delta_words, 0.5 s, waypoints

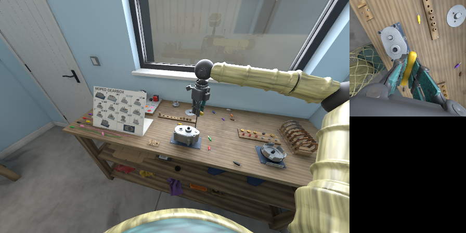R 131 391 544, 0 100 1, 80 0 60, 14. Base. Camera 617, 0 62 79, 100 0 0

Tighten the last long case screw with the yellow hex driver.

R right 1 down 5 near 1 tipaway 0 close 14 B500500500
